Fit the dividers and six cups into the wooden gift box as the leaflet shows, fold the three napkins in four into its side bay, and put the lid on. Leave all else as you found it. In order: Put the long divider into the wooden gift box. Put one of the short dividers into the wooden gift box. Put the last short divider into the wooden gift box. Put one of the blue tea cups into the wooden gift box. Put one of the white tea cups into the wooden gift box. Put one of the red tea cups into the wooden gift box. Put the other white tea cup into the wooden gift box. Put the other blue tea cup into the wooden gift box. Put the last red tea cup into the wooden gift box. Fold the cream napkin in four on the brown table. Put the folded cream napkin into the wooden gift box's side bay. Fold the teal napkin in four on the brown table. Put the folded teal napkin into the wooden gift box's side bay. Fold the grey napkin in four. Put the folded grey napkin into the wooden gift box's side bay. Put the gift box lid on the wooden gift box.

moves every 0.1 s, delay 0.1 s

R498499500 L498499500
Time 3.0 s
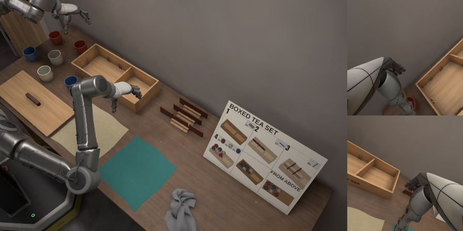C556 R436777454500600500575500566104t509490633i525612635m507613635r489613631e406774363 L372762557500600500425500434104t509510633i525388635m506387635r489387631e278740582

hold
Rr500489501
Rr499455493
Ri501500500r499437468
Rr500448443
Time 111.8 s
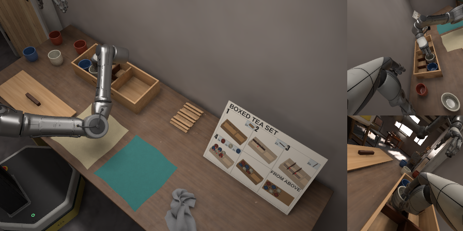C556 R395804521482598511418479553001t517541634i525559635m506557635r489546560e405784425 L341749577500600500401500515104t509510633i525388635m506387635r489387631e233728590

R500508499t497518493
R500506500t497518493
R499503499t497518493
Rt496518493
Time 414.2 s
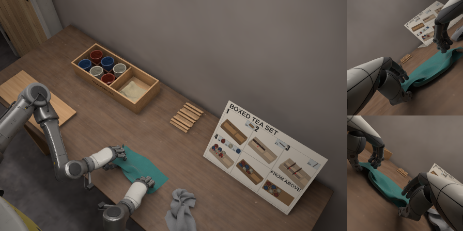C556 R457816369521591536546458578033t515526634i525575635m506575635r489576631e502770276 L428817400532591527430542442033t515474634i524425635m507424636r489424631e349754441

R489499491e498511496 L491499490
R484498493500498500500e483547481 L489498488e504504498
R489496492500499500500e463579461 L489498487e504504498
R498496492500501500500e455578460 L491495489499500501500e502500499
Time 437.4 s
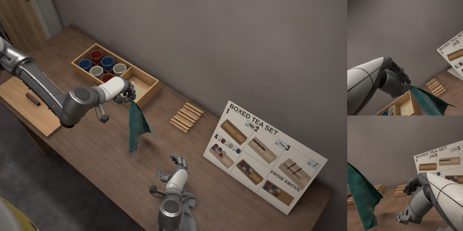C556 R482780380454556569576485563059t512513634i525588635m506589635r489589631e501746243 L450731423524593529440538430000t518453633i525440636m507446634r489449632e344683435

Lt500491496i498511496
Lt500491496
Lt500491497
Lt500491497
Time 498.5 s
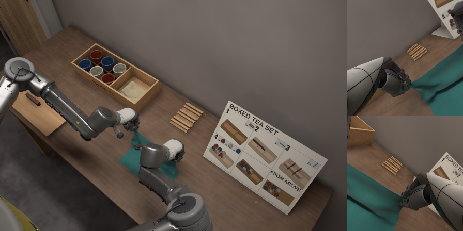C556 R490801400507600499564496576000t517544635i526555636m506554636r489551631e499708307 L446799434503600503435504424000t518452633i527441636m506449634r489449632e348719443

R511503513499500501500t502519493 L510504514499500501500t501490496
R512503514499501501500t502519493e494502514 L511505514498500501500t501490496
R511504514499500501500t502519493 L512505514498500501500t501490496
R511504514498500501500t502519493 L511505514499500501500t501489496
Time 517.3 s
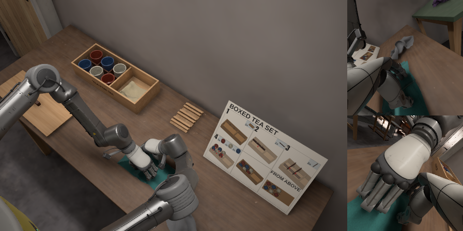C556 R465820406499600500416499555056t513514634i525587635m507587635r489585631e492720325 L455820389501600500417501555053t513483634i525414635m507413635r489415632e373714431

Rt501515498i500492499m500496499r500497500 Lt501487498i500509499m500505499r500504500
Rt500509499i500493499m500495500r500496500 Lt500494499m500504500r500505500
R500500499t499503500i500496500r500495500 Lt499499500r500505500
Rt499498501i500499501m500498501r500498500 Lt499503501i500500501r500502500
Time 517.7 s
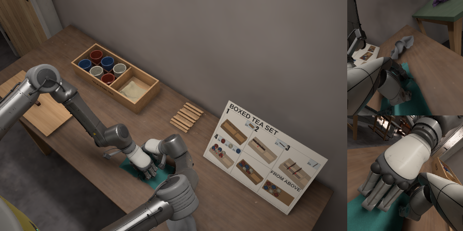C556 R465821406499600500416499555033t515530632i525578634m507581634r489580631e492720325 L455821389501600500417501555033t515470632i525422634m507419634r489421632e374714431

Rt498492501i500503501m500501501r500502500 Lt498507501i500497501m500499500r500497500
Rt498489501i500504500m500502500r500505500 Lt498510502i500495501m500498501r500495500
Rt498490501i500505500m500502500 Lt499508501r500495500
Rt499493500 Lt499506501i500494501
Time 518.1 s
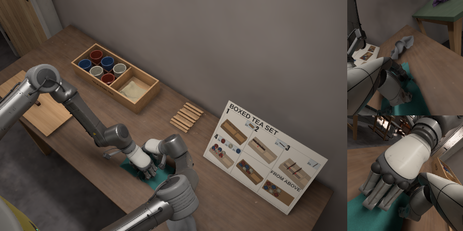C556 R465820406499600500416499555043t514522634i525581635m507582635r489583631e492720325 L455820389501600500417501555043t514478634i525420635m507418635r489418632e374713431

Rt499494501i500503501 Lt499504500
Lt499503500i501496500
Rt500500501i500499500m500499500r500498500 Lt500501500i501498500m500501500r500502500
Rt500504499r500496500 Lm500502500
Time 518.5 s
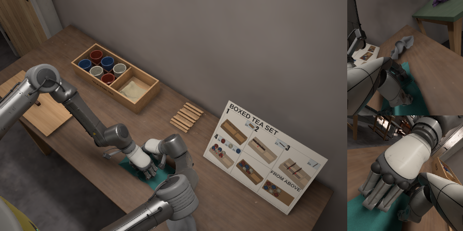C556 R465820406499600500416499555049t513518634i525583636m507582635r489583631e492720325 L455820389501600500417501555047t513481634i525418635m507418635r489417632e374713431

Rt501510499i500495499m500498500r500494500 Lt500495499i500501500r500503500
Rt501515497i500492499m500497499 Lt501489498i500505499m500503499r500505500
Rt501514498i500492499m500496500 Lt501484497i499508499m500504499
Rt500508499m500496500r500497500 Lt501488498m500504499r500504500
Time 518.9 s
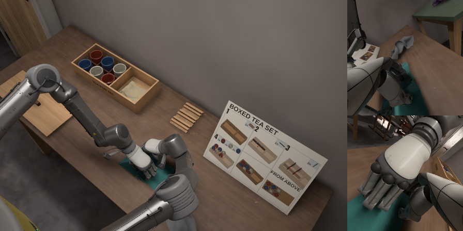C556 R465821406500600500416500555033t515529633i525577635m507579634r489577631e492720325 L455820389501600500417501555037t515474633i525421635m507420635r489422632e374713431

Rt499501500i500498500 Lt500493499i500506500m500504500r500503500
Rt499497501i500501501m500500501r500499500 Lt499499500i500503500r500504500
Rt498492502i500503501m500502501r500503500 Lt499502501i500501500r500504500
Rt498490502i500505501r500505500 Lt499503501m500501500r500504500
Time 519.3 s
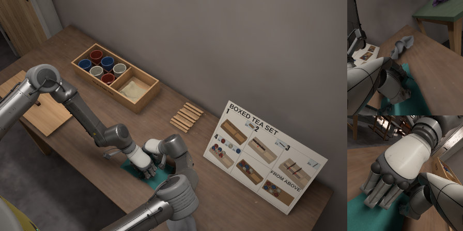C556 R465821406499600500416499555028t516532633i525574635m507577635r489575631e492720325 L455821389501600500417501555024t516466632i524427634m507424635r489426632e374713431

Rt498491501m500502500 Lt499504501
Rt499492500i500504500m500502500 Li500499501
Rt499494500 Lt499503501
Rt499495500i501503500 Lt499503501m500500501
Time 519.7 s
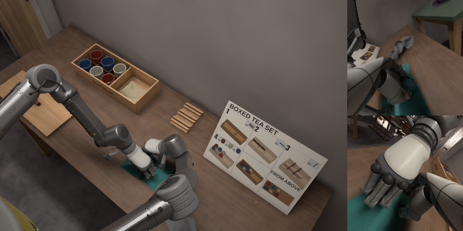C556 R465820406500600500416499555040t514523634i525578635m507579635r489580631e492720325 L455820389501600500417501555027t515469633i524426635m507425635r489429632e374713431

Rt500500501i501500500m500499500r500498500
Rt500504500i500499500r500495500 Lt499502500i501498500m500499500r500498500
Rt501510499i499495500m500498500 Lt499504500i501497500m500498500r500495500
Rt501515497i499492499m500496499r500496500 Lt499505500r500493500
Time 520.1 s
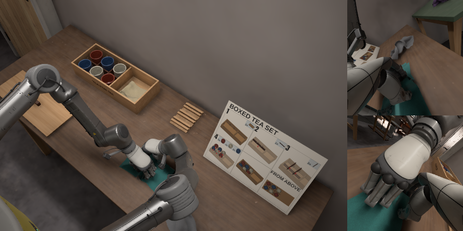C556 R466820406500600500416500555037t514524634i525578635m507578635r489576631e492720325 L455820389501600500417501555030t515472633i525426635m507424635r489427632e374713431

Rt501514497m500496499 Lt499503501i500498501m500500501r500497500
Rt500510498i500494499m500496499r500497500 Lt500500501i500498501
Rt499504499i500496499m500497500r500497500 Lt500494499i500501500m500501499r500505500
Rt499499501i500498500r500497500 Lt501488498i500505499m500503499r500506500
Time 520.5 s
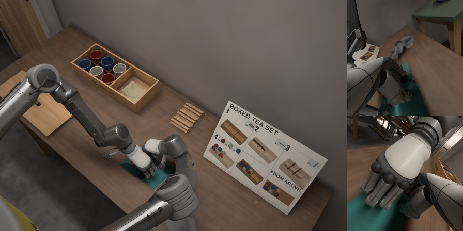C556 R465821406499600500416499555017t517538631i524570634m507573634r489572631e492720325 L455820389501600500417501555029t515471634i525426635m507425635r489426632e374713431

Rt499497502i500500501r500497500 Lt501491498i500504499
Rt499495502i500501501m500499501r500497500 Lt500498500i500502500m500501500
Rr500497500 Lt499502501m500501501r500502500
Rm500499501r500497500 Lt499503501i500499501
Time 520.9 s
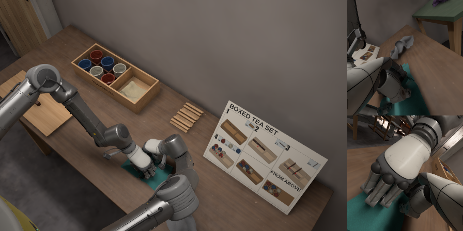C556 R465821406499600500416499555020t516535633i524570635m507572635r489568631e492720325 L455820389501600500417501555022t516466633i525428634m507427635r489430632e374713431

Lt499503501r500502500
Rt499498500 L499501500500500500500i500500501r500502500
Rt500501500i500498500m500498500 Lt500498500i500502500m500502500
R499500499500500501500t500506498i500496499m500497499 Lt500496500
Rt501511498i500494499m500496499 L499501500500500500500t500493498i500504499m500503499r500501500
Rt500510498i500495499r500499500 Lt501490497i499507499m500504499r500502500
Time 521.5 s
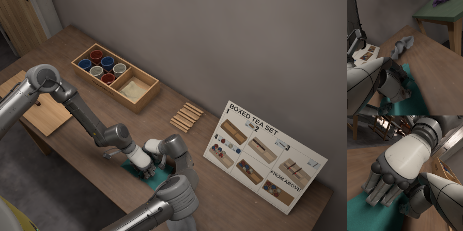C556 R465821406498600500416498555013t517539632i524567634m507569634r489566631e492721324 L455820389501600500417501555018t516464633i525430635m507430635r489433632e373714431

R499500500501500500500t500507498i500496499 Lt500490497m500504499
Rt500505498i500496499m500497499r500498500 Lt500493498
Rt500505499 L498500500500500499500t499495499i500503499m500503500r500502500
Rt499504499m500497500 Lt499497499i500503499
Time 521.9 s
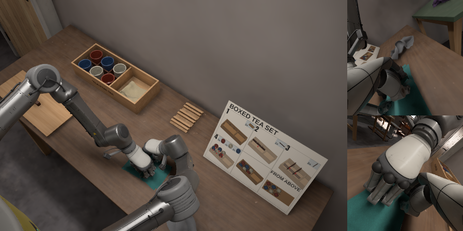C556 R465821406498600501416498555005t518543631i525563633m507566634r489565631e492721324 L455821389502600500417502555004t518455631i524436634m507434634r489435632e373714432

Rt499504499r499498500 Lt499497499i500503499r500502500
R500500499t499504499i499497500m500498500 Lt499497499m500502499r500502500
R500500499500500501500t499505499r500498500 Lt499497500i500503500
Rt500505499m500498500 L499500499499500499500t499497500
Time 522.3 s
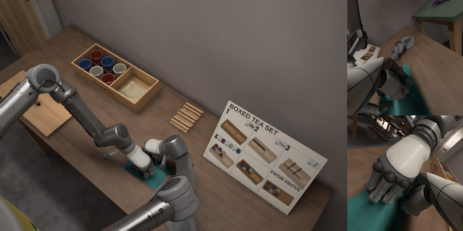C556 R465821406498600501416498555004t518544632i524563634m507565634r488563631e492721324 L455821389502600500417502555001t518455631i524437633m507436634r489437632e372715432

Rt500506498i500496499m500497500r500498500 Lt499496499m500501500r500501500
R499500499501500500500t500506498i500495499 Lt500495498i500504499m500502500r500502500
Rt500506498 Lt500495498
R500501499500500501500t500507498m500497499r500499500 L499500499500500499500t500495499m500502500
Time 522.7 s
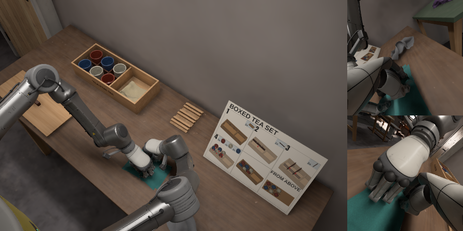C556 R465820406497600502416497555003t518544632i525562634m507564634r488561631e493722323 L455821389503600499417503555001t518455631i524438634m507437634r489438632e372716433

R499501499500500501500t500507498i499495498r500499500 L499500500499500499500t500495499r500502499
R499500499501500501500t500507498 L499500500499500499500t500494499i499504499m500502500
Rt500507497m499496499r500499500 Lt500494498i499505499
Rt500507497 Lt500494497m500503499r500502500
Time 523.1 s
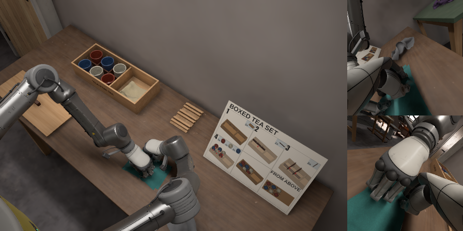C556 R466820406496600503416495555002t518544632i524562634m507563634r488560631e493722322 L455820389504600498417505555001t518454632i524438635m507437634r489439631e370717433

Rt500507497 Lt500493498i499506498
Rt500507498m500497499 Lt500493498r500502500
Rt500507498 Lt500493498
Rt500507498 Lt500493497m499503499
Rt500507497 Lt500493497
Rt500507497 Lt500493497
Rt500507497 Lt500492497
R499499500t500507498i500495499 L499499500t500492497
R499496500t500508498 L499496500t500492498
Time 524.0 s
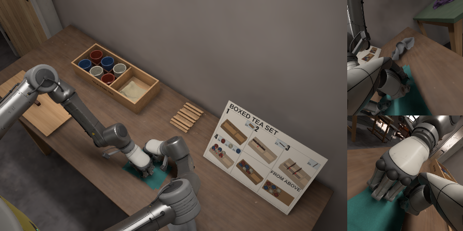C556 R465820406496600503416495555002t518544632i524562634m506563634r488559631e493722322 L455820389504600498417505555000t518455632i524438635m506438634r489441632e370717433

R499492499t500508497 L499492499t500492497
R499487499t500508497i499495498m500497499r500499500 L499487499t500492497
R499483499t500508497 L499483499t500493497r500501500
R499481499t500508497 L499481499t500493497
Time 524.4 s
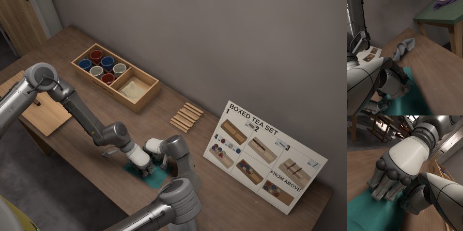C556 R465817406496600503416495555001t518545632i525561634m506562634r488559631e494719322 L455817389504600498417505555000t518455632i524438635m506439634r489441632e370712433

R499480500t500508497 L499481499t500493497
R499481500t500508497 L499481499t500492497
R499481500t500508497 L499481500t500492498
R499481499t500508497 L499481500t500492498
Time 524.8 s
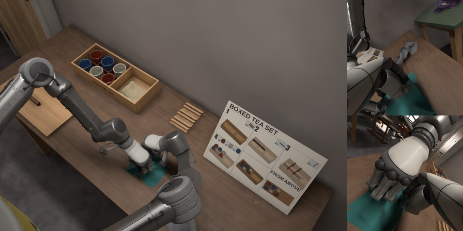C556 R465809406496600503416495555001t518545632i524561634m506562634r488558631e494713320 L455809389504600498417505555000t518455632i524438635m506439634r489441632e369704432

R499480499t500508497 L499481499t500492497
R499481499t500508497 L499480499t500492497i500507498m500503499
R499481499t500508497 L499480499t500492497
R499481499t500508497 L499481499t500492497i499507498
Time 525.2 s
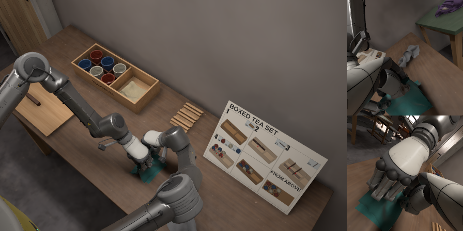C556 R465800406496600503416495555001t518545632i524561634m506562634r488558631e494707319 L455800389504600498417505555000t518454632i525438635m506439635r489441632e369696430

R499480500t500508497 L499481499t500492497r500501499
R499481500t500508497 L499481499t500492497
R499481499t500508497 L499481499t500492497
R499481499t500508497 L499481500t500492497
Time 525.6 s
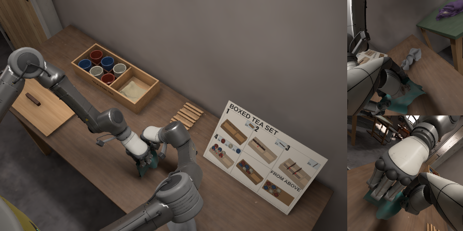C556 R465792406496600503416495555001t518545632i524561634m506562634r488558631e493701318 L455792389504600498417505555000t518455632i524438635m506439635r489442631e368688427

R500481500t500508497 L499481500t500492497
R499482500t500508497 L498482499t500492497
R499485499t500508497 L499485499t500492497
R499488499t500508497 L499489499t500492497
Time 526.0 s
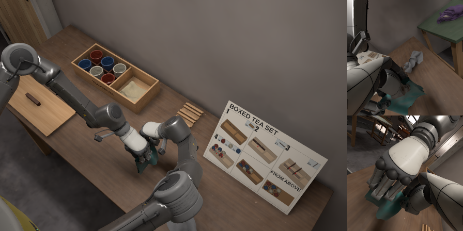C556 R465784406496600503416495555001t518545632i524561634m506562634r488558631e492696316 L455784389504600498417505555000t518455632i524438635m506439635r489442631e367680425

R499493499t500508497 L499493499t500492497
R499497500t500508497 Lt500492497
Rt500508497 Lt500492497
Rt500508497 Lt500492497
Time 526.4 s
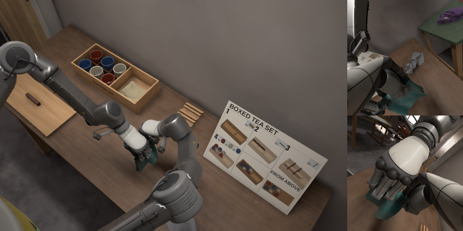C556 R466782406496600503416495555001t518545632i524561634m506562634r488558631e492695316 L455782389504600498417505555000t518455632i524438635m506439635r489442631e367679424

Rt500508497 Lt500492497
Rt500508497 Lt500492497
Rt500508497 Lt500492497
R499499499t500508497 L499499499t500492497
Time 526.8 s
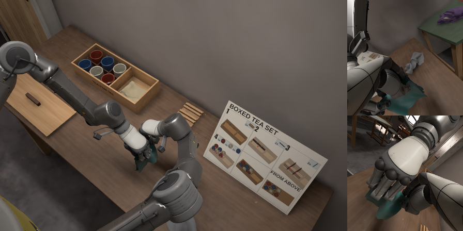C556 R465782406496600503416495555001t518545632i524561634m506562634r488558631e492695316 L455782389504600498417505555000t518455632i524438635m506439635r489442631e367679424

Rt500508497 Lt500492497
Rt500508497 Lt500492497
Rt500508497 Lt500492497
Rt500508497 Lt500492497
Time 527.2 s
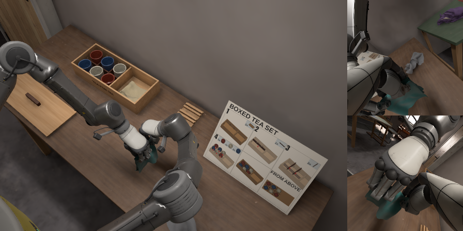C556 R466782406496600503416495555001t518545632i524561634m506562634r488558631e492695316 L455782389504600498417505555000t518455632i524438635m506439635r489442631e367679424

Rt500508497 Lt500492497
Rt500508497 Lt500492497
Rt500508497 Lt500492497 B503502500
Rt500508497 Lt500492497 B510508502
Rt500508497 Lt500492497 B519515504
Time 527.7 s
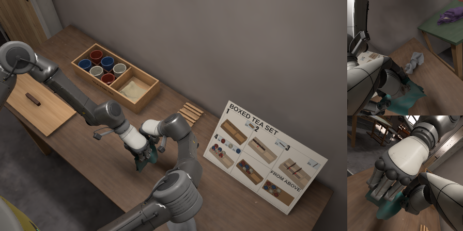C556 R466782407496600503416495555001t518545632i524561634m506562634r488558631e492695319 L455782390504600498417505555000t518455632i524438635m506439635r489442631e367679426

Rt500508497 L498501503t500492497 B528522505
Rt500508497 Lt500492497 B536528506
Rt500508497 Lt500492497 B541533507
Rt500508497 Lt500492497 B544535508
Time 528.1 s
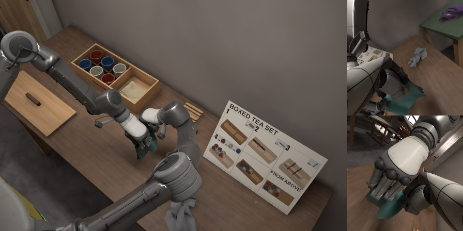C556 R464783429496600503415495553001t518545632i524561634m506562634r488558631e493696340 L454783412504600498416505554000t518455632i524438635m506439635r489442631e365679445

Rt500508497 Lt500492497 B544535508
Rt500508497 Lt500492497 B542533508
Rt500508497 Lt500492497 B538530507
Rt500508497 Lt500492497 B532525506
